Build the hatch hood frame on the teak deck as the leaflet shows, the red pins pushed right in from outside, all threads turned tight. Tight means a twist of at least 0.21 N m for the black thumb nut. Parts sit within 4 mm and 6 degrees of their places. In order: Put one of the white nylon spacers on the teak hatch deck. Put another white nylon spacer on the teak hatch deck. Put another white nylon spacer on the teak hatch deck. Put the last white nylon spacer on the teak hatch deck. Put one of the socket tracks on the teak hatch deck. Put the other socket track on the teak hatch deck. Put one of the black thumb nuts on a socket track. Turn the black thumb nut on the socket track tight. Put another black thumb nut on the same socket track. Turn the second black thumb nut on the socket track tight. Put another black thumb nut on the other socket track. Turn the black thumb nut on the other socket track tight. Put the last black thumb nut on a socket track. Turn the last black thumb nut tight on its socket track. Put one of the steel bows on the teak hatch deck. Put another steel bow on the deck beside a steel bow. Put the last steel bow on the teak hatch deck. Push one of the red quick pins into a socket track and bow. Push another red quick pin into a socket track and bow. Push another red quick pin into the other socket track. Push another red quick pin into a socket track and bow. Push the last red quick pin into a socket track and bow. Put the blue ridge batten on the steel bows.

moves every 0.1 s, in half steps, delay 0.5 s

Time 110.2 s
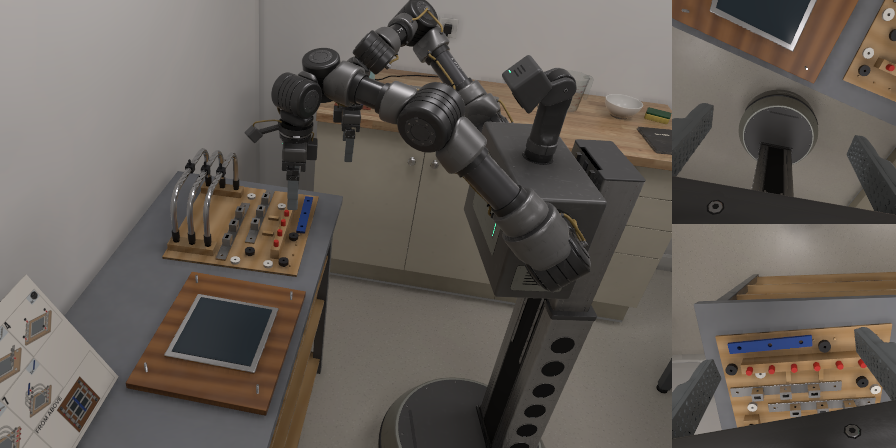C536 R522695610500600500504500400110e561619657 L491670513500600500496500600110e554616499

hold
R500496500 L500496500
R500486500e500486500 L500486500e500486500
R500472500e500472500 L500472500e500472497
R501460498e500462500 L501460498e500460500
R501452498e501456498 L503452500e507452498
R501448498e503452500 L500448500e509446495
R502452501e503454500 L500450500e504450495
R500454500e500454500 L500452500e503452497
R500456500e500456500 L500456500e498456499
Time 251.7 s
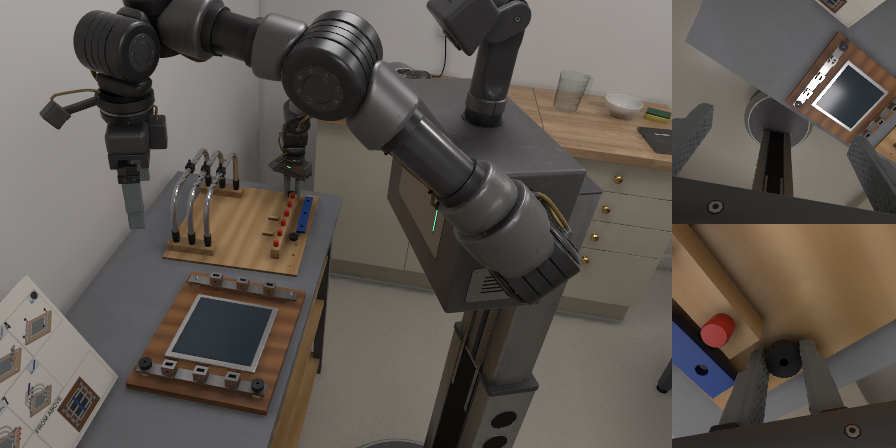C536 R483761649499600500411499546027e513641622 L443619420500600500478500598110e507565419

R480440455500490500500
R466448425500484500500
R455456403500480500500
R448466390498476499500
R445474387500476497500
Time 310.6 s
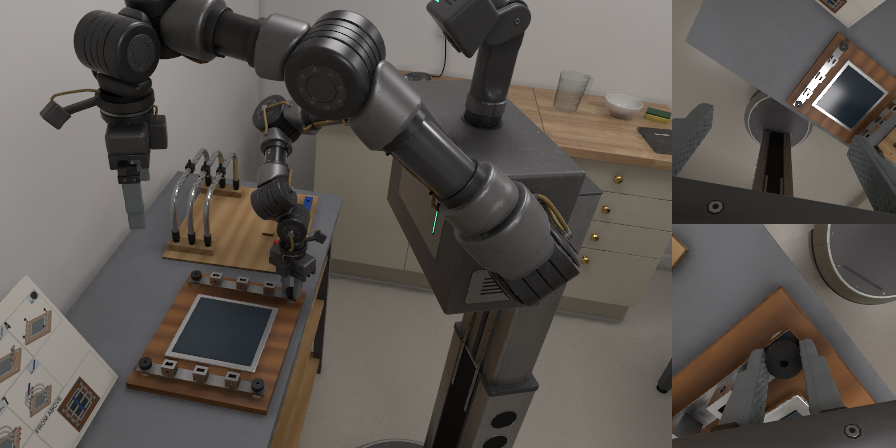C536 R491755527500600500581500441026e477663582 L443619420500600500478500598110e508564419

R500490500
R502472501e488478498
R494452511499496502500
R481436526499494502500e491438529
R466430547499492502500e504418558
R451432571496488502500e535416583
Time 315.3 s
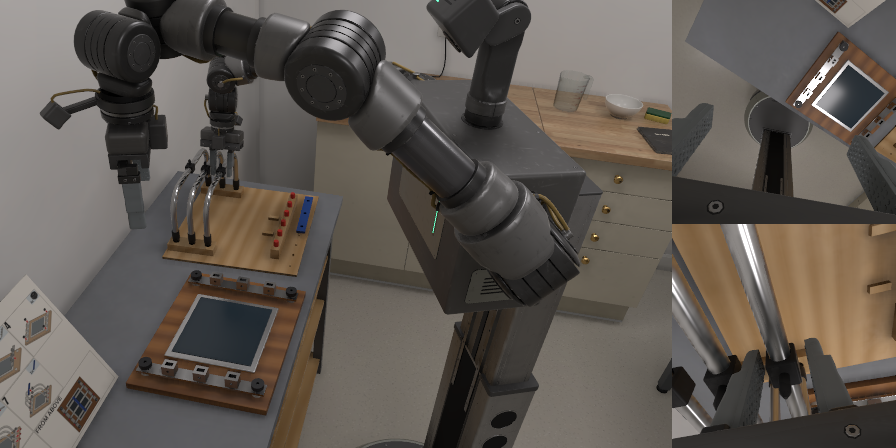C536 R434723611498598479599500489034e491631610 L443619420500600500478500598110e508564419

R500480500
R500460497
R504442493
R507432485
R513436462
R521448434
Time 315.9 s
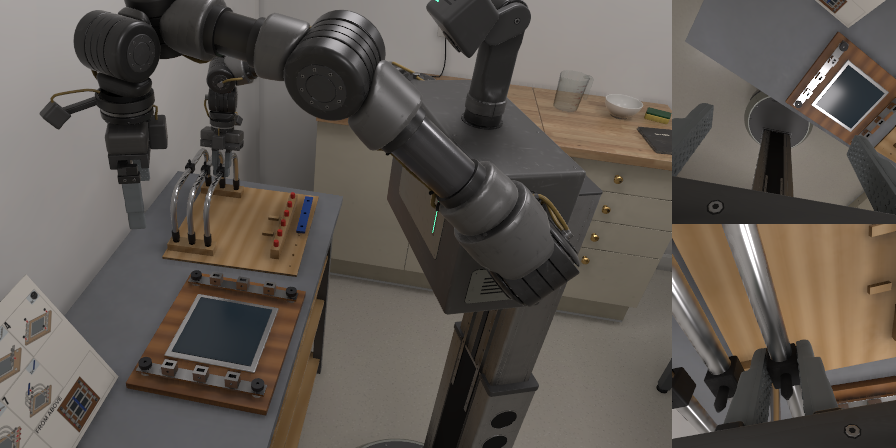C536 R434722611498598479599500489022e492631611 L443619421500600500478500598110e508564419

R530462411500502500500
R535474394
R537480383
R540486380e500496500
R540490377498500499500e486492491
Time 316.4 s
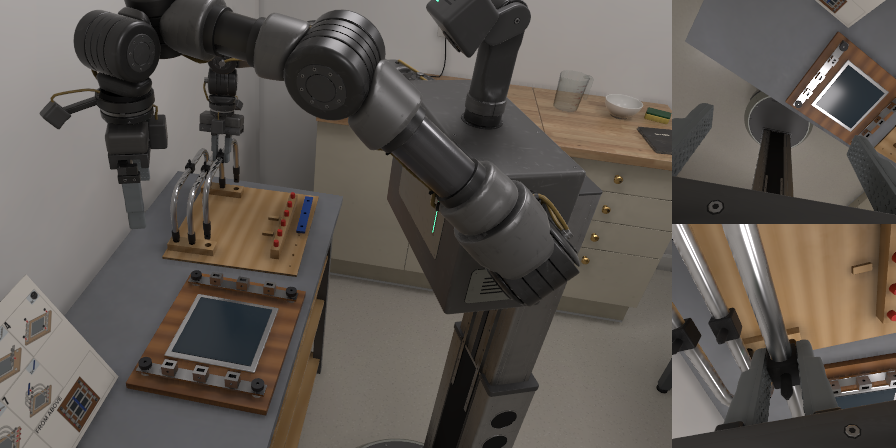C536 R436707603497598480599500488022e497625615 L443619421500600500478500598110e508564419

R538492378e474496484
R538494378498502499500e465496479
R538496378e456498469
R540496380e448496459
R540498380498500499500e441498449
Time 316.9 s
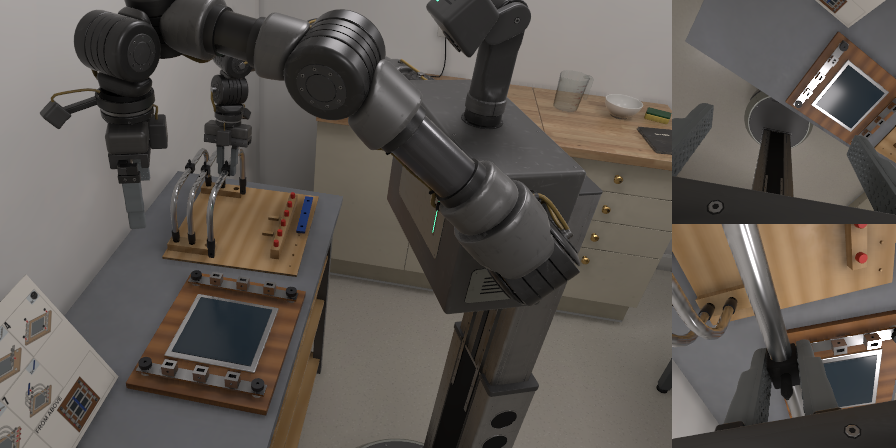C536 R446702573497598480599501487022e499623616 L443619420500600500478500598110e508564419

R537498380e434498438
R538498378498500499500e429498426
R538500381e429498413
R538504381e429488400
R540506383498502499500e433482393
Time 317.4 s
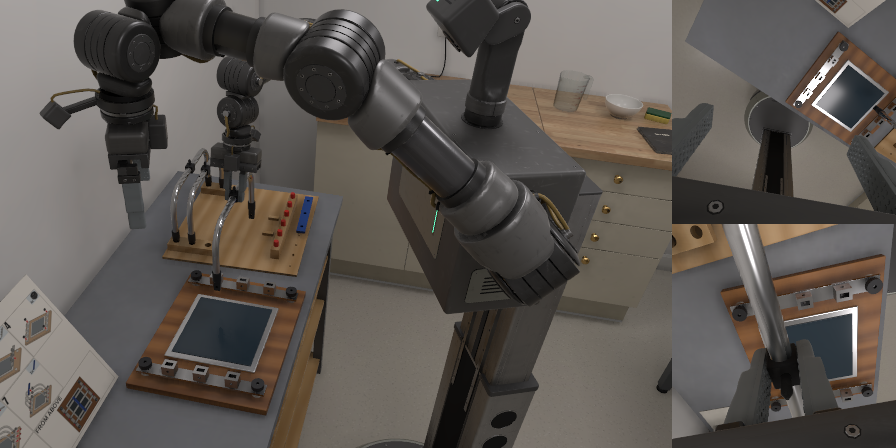C536 R456701542496598480599501485022e487623607 L443619421500600500478500598110e508564419

R536508390e442488388
R532518405
R526526425
R515528453
R508524478
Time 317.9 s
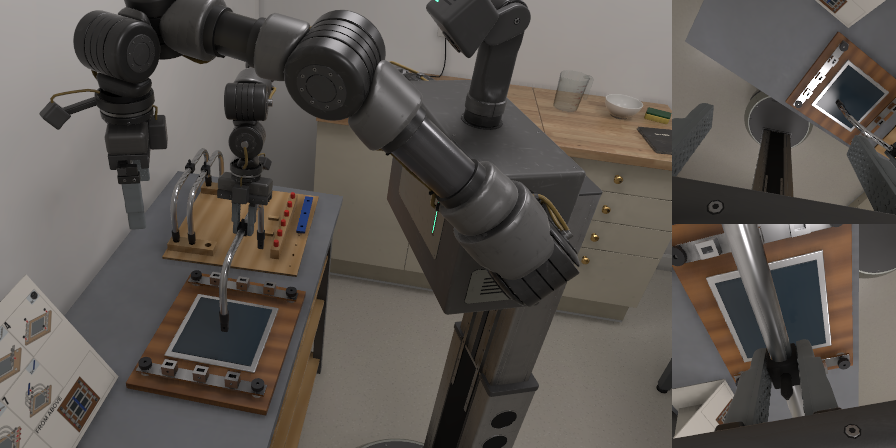C536 R465702510497598480599500484022e468620582 L443619420500600500478500598110e508564419

R504514493
hold
hold
hold
hold
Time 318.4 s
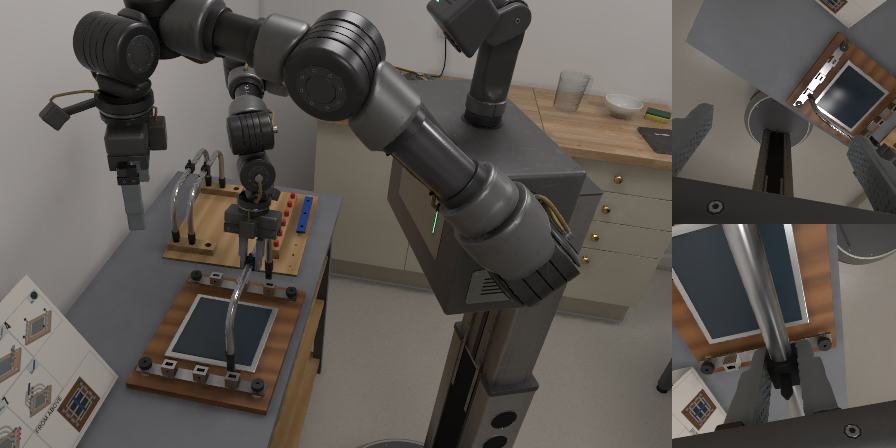C536 R471708492497598480599500484022e460623564 L443619420500600500478500598110e508564419

hold
R500502503
R502506501
R502508501
R500510500
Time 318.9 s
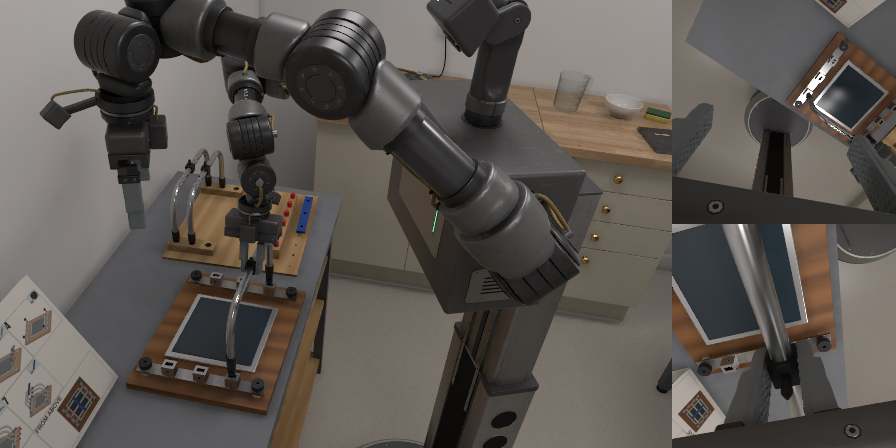C536 R471709492497598479599500484022e460625563 L443619420500600500478500598110e508564419

R500510500
R503510500
R501510498
R500510500
R500508500
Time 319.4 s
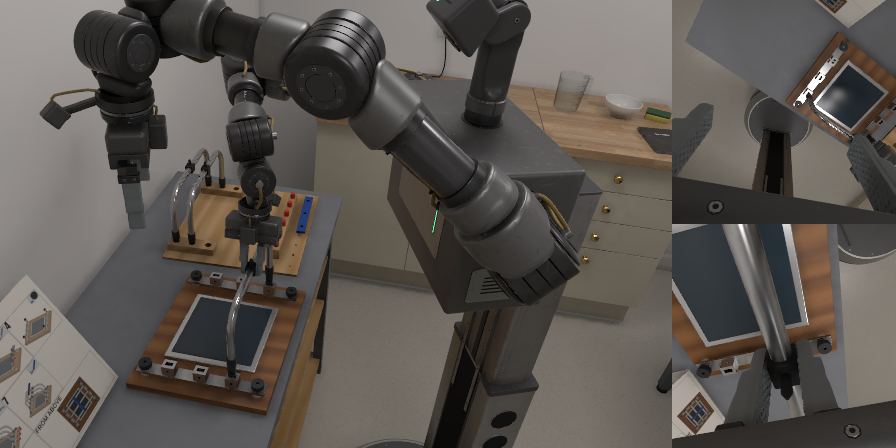C536 R471710492497598479599500484022e460626563 L443619421500600500478500598110e508564419

R500508500
R500510500
R500510500
R500510500
R500508500
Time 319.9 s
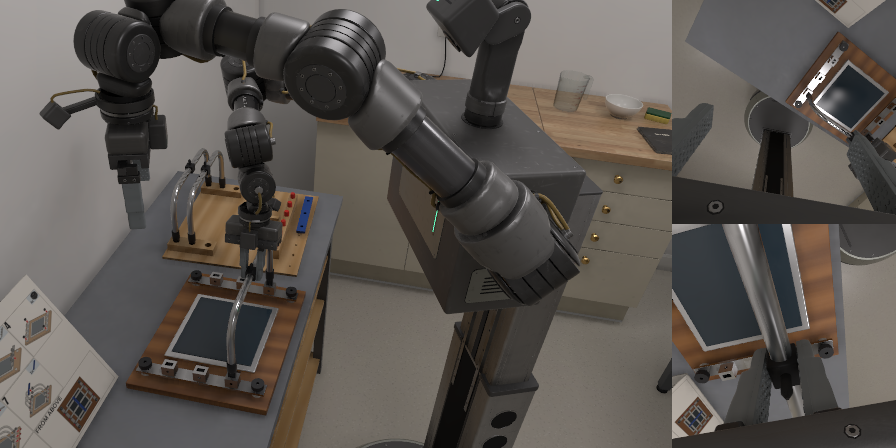C536 R471713492497598479599499484022e460629563 L443619420500600500478500598110e508564419

R500506500500500503500
hold
hold
hold
R498502499
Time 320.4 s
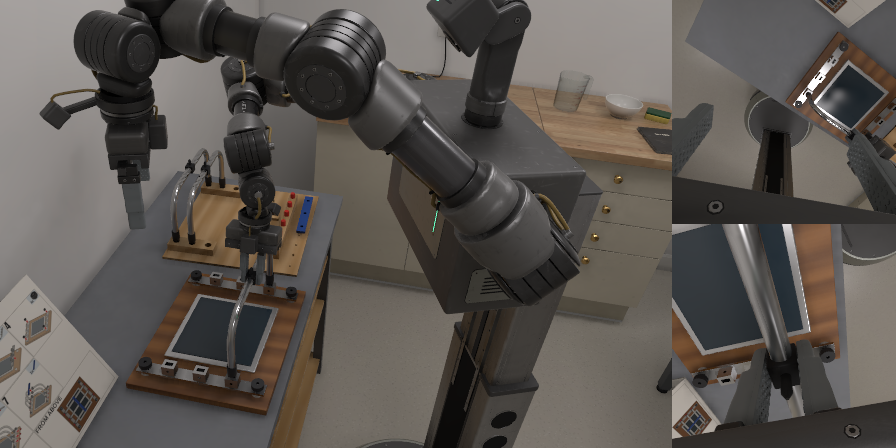C536 R471717492497598479599499484022e460632563 L443619420500600500478500598110e508564419

R498502499500500500512
hold
hold
hold
R503490500
R502468501
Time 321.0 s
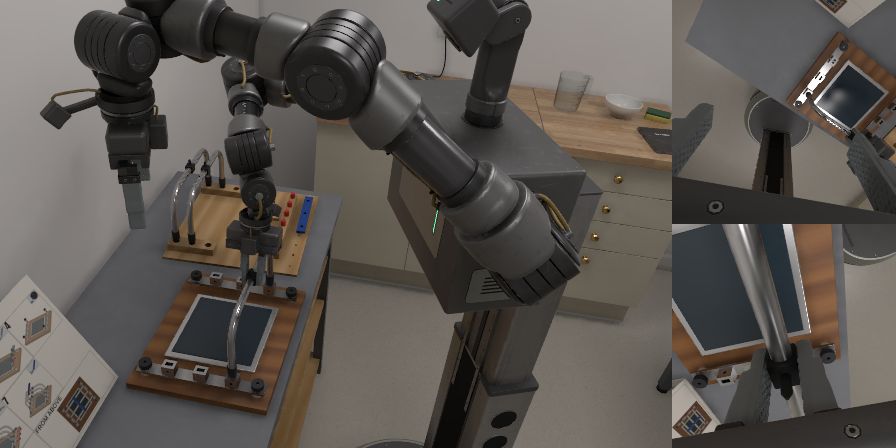C536 R471717492497598479599500484022e460632563 L443619420500600500478500598110e508564419

R500448503
R499436507e502440507
R491436524503500500500e508442522
R479448550e520456551
R469462578504500498500
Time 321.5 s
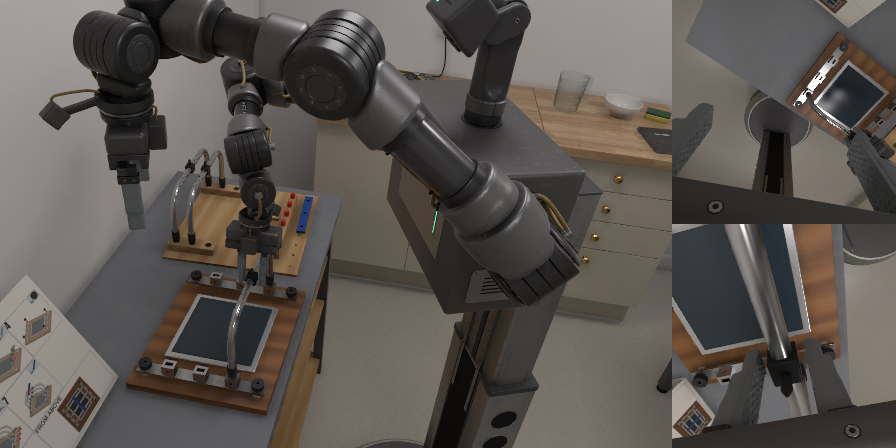C536 R471714492497598479599500484034e460630563 L443619420500600500478500598110e508564419

R458474601504498498500
R453486614506498499500e552478597
R450494620507498501500e555474590
R453496617508500499500e553488580
R453498614507500498500e550500568
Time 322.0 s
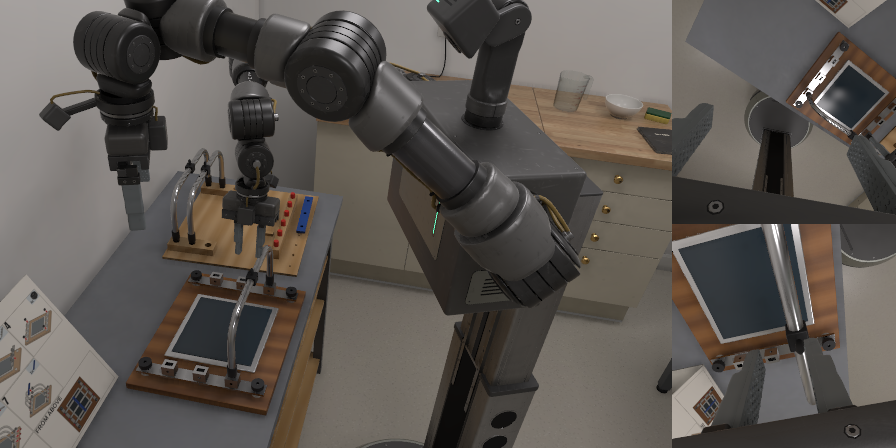C536 R468701500496598481599500484034e462619569 L443619420500600500478500598110e508564419

R453502614507498498500e548490558
R452502618507498501500e544488547
R450502620507498501500e539494540
R452506618507500501500
R451506615507500501500
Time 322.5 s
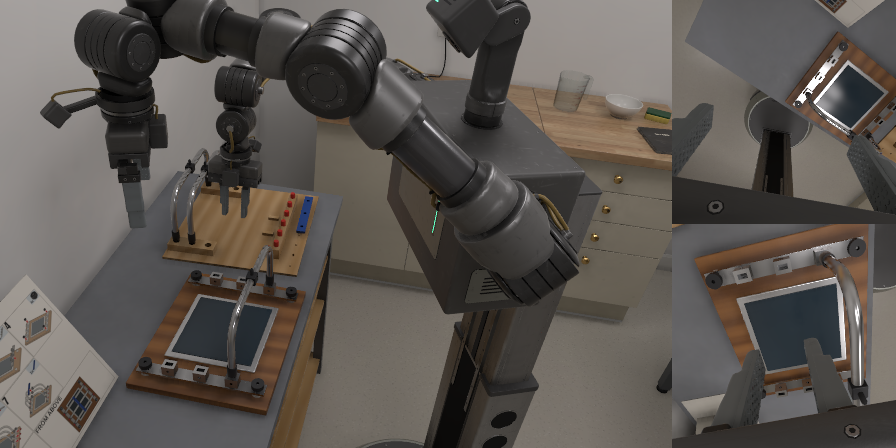C536 R455698533498599486599500485034e478614597 L443619421500600500478500598110e508564419

R450506617508498499500
R451508615508498499500
R451510615508498499500e497500497
R450514617507498501500e489502491
R450516614507500501500e478502479
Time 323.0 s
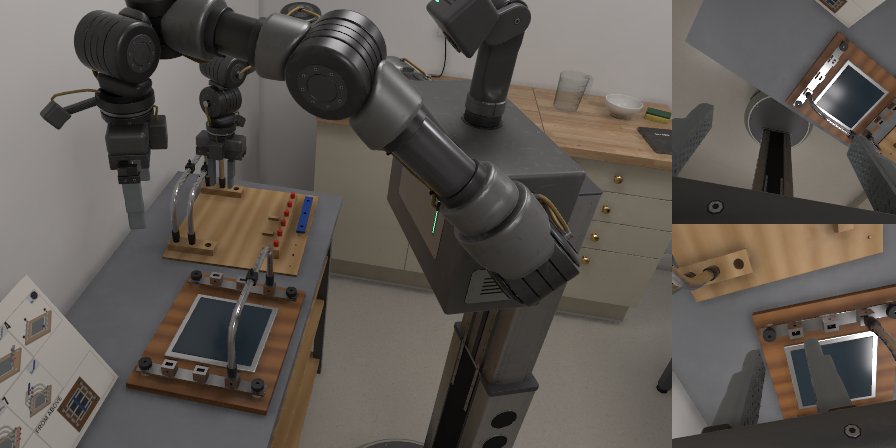C536 R443699562499600491599500486034e487613606 L443619421500600500478500598110e508564419

R455522605507500501500e467512470
R459526588507498501500e464522468
R470530561
R482532534504500501500
R491526514
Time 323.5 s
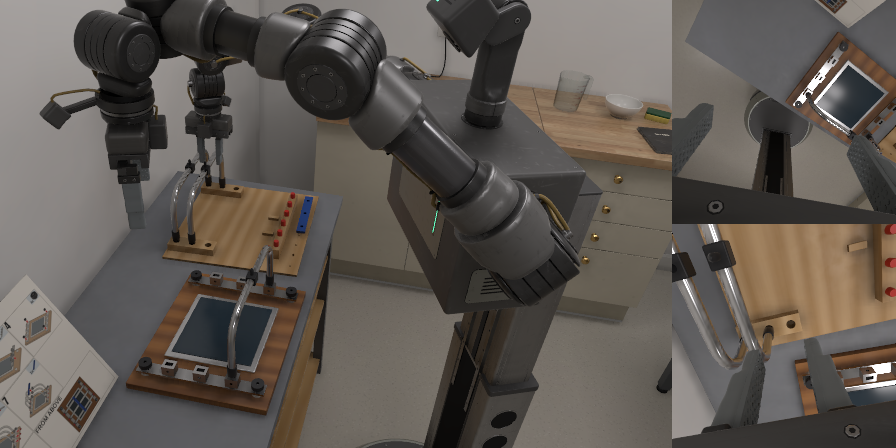C536 R430701594500600496599499488034e488615607 L443619420500600500478500598110e508564418

R497512503
R500502500
hold
hold
R498512499
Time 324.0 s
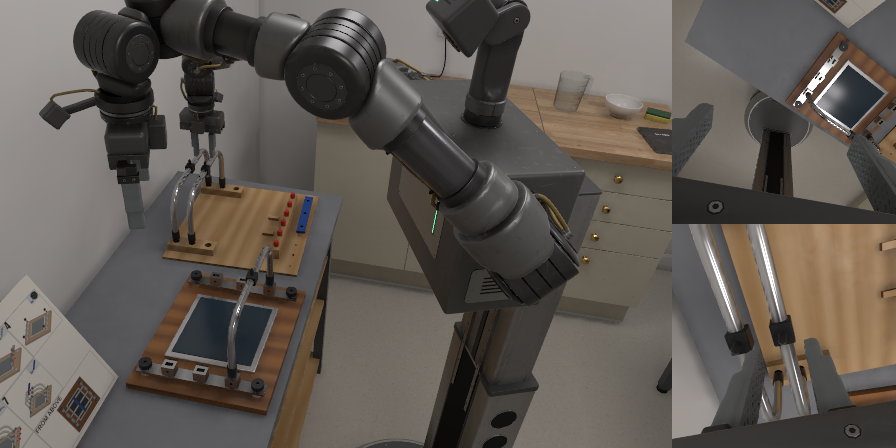C536 R423709612500600500599500488034e480620600 L443619420500600500478500598110e508564418

R500526500
R501532498
R501530498
R501530498
R500532500
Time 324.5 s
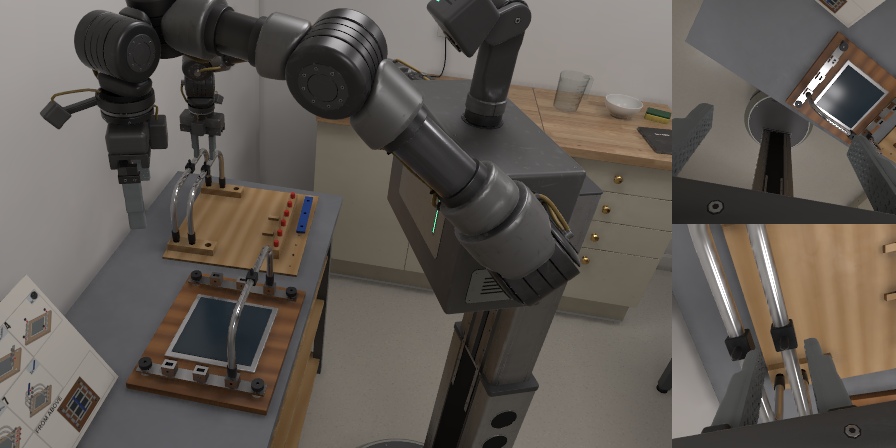C536 R423710612500600500599500488034e480621600 L443619420500600500478500598110e508564418

R498530499
R501526498
R500514500
hold
hold
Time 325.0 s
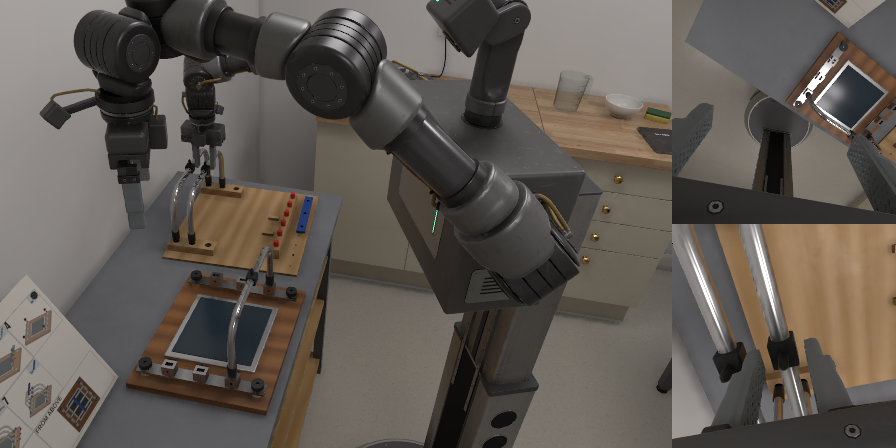C536 R423719612500600500599500488034e479626598 L443619421500600500478500598110e508564418

hold
hold
R501500498500500500466
hold
R500498500
hold
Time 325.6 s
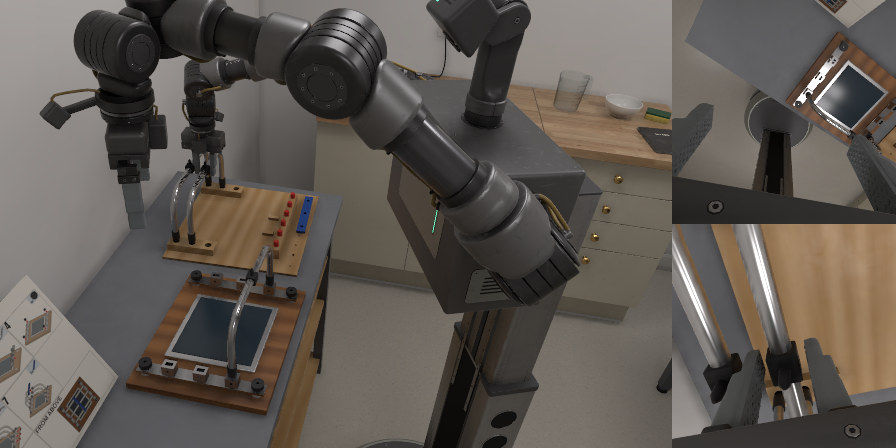C536 R423723612500600500599500488034e478629598 L443619420500600500478500598110e508564418

R500496500
R501480498
R501460498
R502442494
R504432485
R509436464
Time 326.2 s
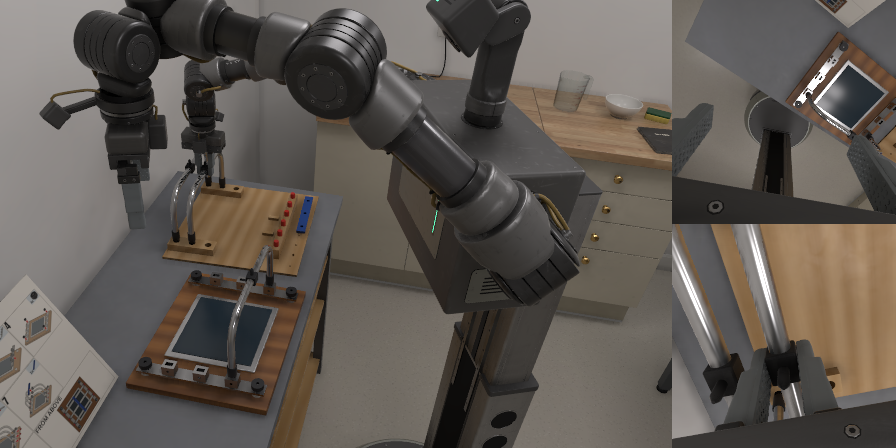C536 R423723612500600500599500488022e478629598 L443619421500600500478500598110e508564418

R517448439
R525462414e520472517
R530472395500502500500e512478510
R533482385e503486503 Le496504502
R533486382e494488492
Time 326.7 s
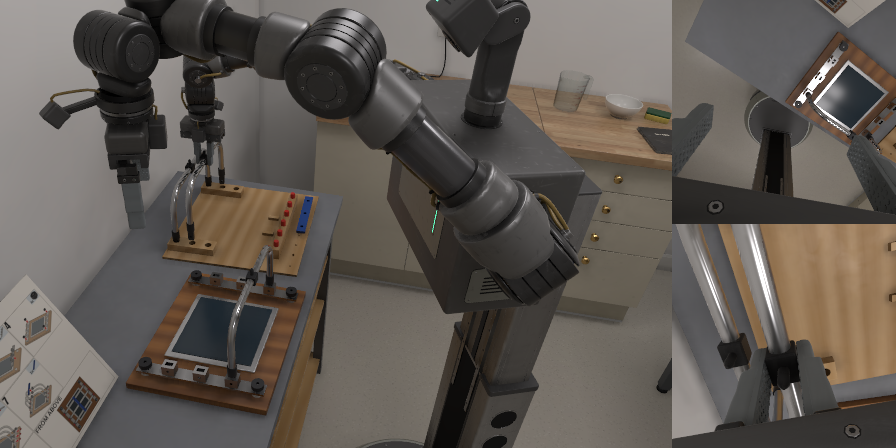C536 R423710610500600500599500488022e482620601 L443619421500600500478500598110e508564418

R533490382e482480478
R531492381498502499500e474478468
R534494380
R534494380
R533496379498500499500e459490446
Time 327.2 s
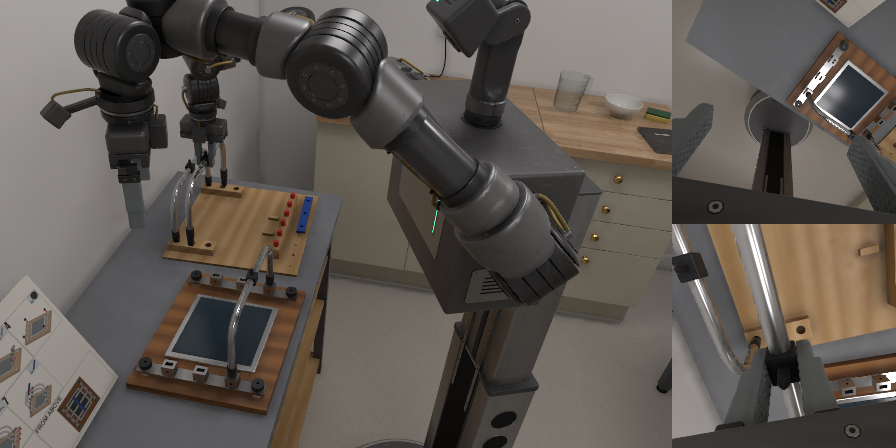C536 R429703588499600501599501487022e485615604 L443619421500600500478500598110e508564418

R533498379e457476433
R534500380e456478425
R533498382498502499500e457488420
R533500382e458496416
R533502382e460498410
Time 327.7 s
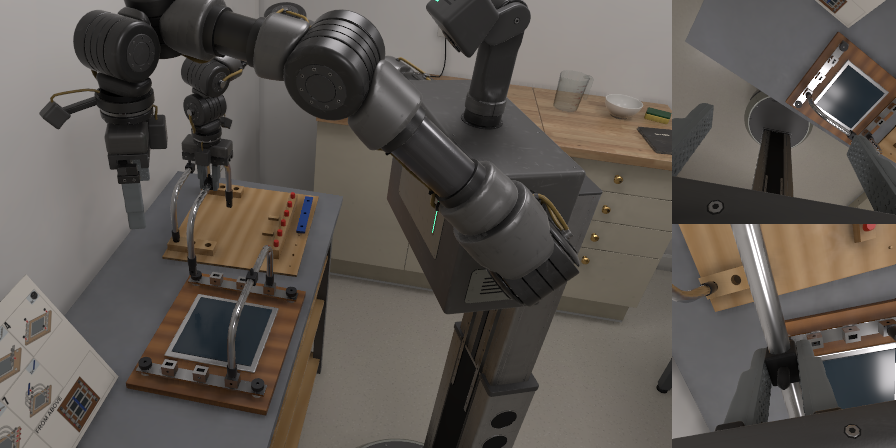C536 R438701553499600501599501486022e476611593 L443619420500600500478500598110e508564419

R535508386e464504405
R531510391e470506405
R527518408500500500500
R520524428500502500500
R513526456
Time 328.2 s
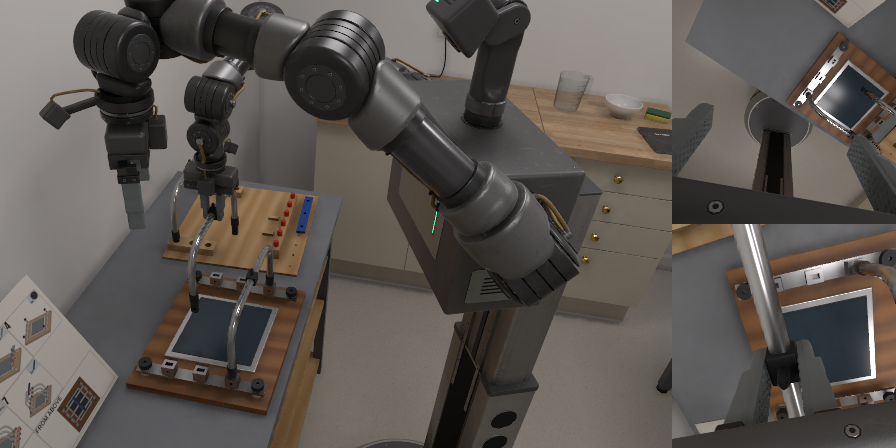C536 R446701525500600501599500485022e466608576 L443619420500600500478500598110e508564419

R506524477
R502514494
R500504500
hold
hold
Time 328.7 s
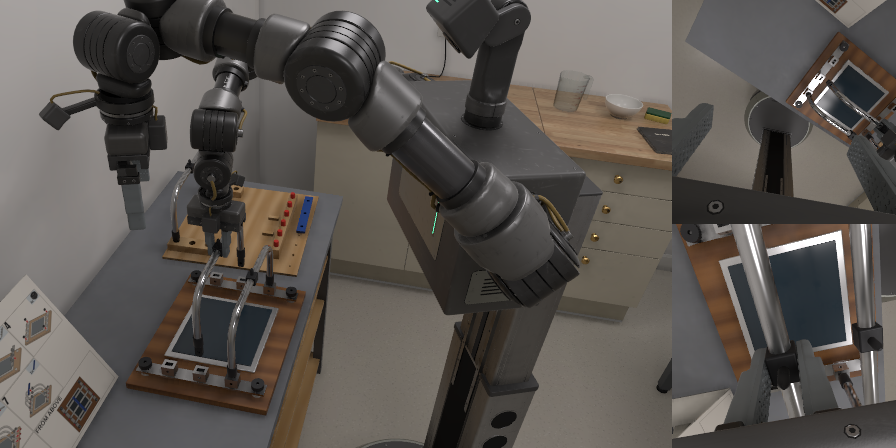C536 R453706497500600501599500484022e458612550 L443619420500600500478500598110e508564419

hold
R501504498
R503508500
R503510500
R503510500
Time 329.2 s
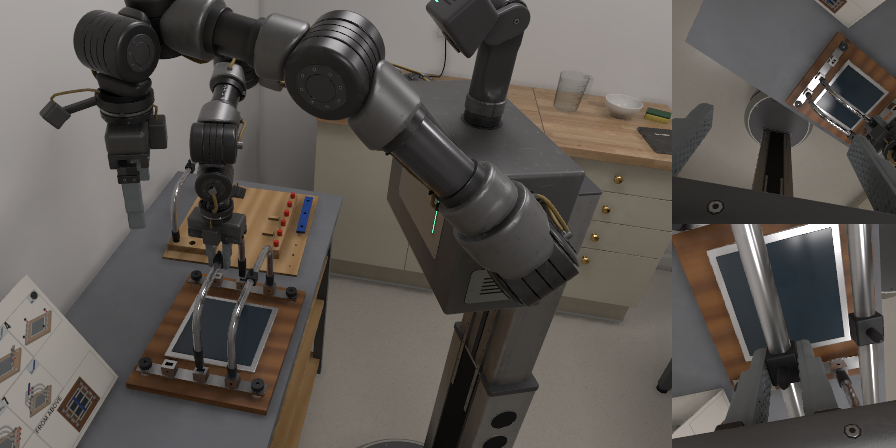C536 R454709495500600500599500484022e458613549 L443619421500600500478500598110e508564419

R501510498
R500510500
R500508500
R502510501
R500510500
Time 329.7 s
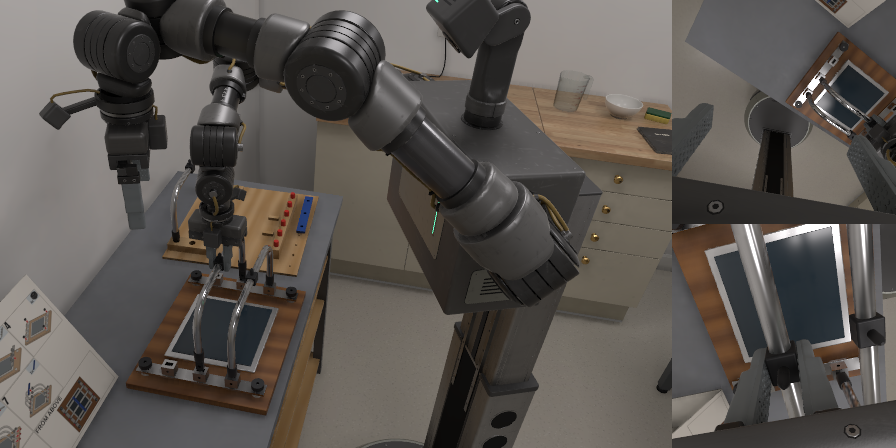C536 R454711495500600501599500484022e457615549 L443619420500600500478500598110e508564419

R500510500
R500508500
R502510501
R502510501
R500508500
